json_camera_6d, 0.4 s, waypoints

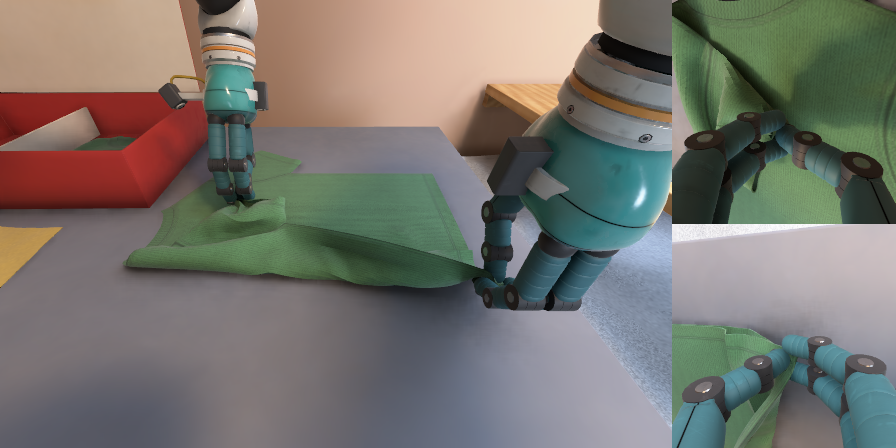R 139 45 254, 0 66 75, 0 75 -66, 0, tips 0 -4 142, 12 7 145, -12 7 145. L -126 -43 391, 0 96 27, 0 -27 96, 0, tips 0 2 142, 12 -7 146, -12 -2 144. Base. Head 0 38. Camera 1037, 0 -79 -62
{"right": {"position": [0.139, 0.045, 0.254], "rotation": [1.000, 0.000, -0.001, 0.000, 0.751, -0.661], "gripper": 0.000, "thumb": [0.000, -0.004, 0.142], "index": [0.012, 0.007, 0.145], "middle": [-0.012, 0.007, 0.145]}, "left": {"position": [-0.126, -0.043, 0.391], "rotation": [-1.000, -0.001, -0.004, -0.003, -0.272, 0.962], "gripper": 0.000, "thumb": [0.000, 0.002, 0.142], "index": [0.012, -0.007, 0.146], "middle": [-0.012, -0.002, 0.144]}, "base": [0.000, 0.000, 0.000], "head": [-0.001, 0.664]}

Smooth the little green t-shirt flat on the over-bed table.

{"right": {"position": [0.141, 0.052, 0.245], "rotation": [1.000, -0.001, -0.001, 0.000, 0.719, -0.695], "gripper": 0.000, "thumb": [0.000, 0.012, 0.133], "index": [0.012, -0.006, 0.138], "middle": [-0.012, -0.006, 0.139]}, "left": {"position": [-0.130, -0.045, 0.394], "rotation": [-1.000, -0.002, -0.003, -0.003, -0.272, 0.962], "gripper": 0.000, "thumb": [0.000, -0.012, 0.134], "index": [0.012, 0.010, 0.138], "middle": [-0.012, 0.008, 0.138]}, "base": [0.000, 0.000, 0.000], "head": [-0.004, 0.664]}
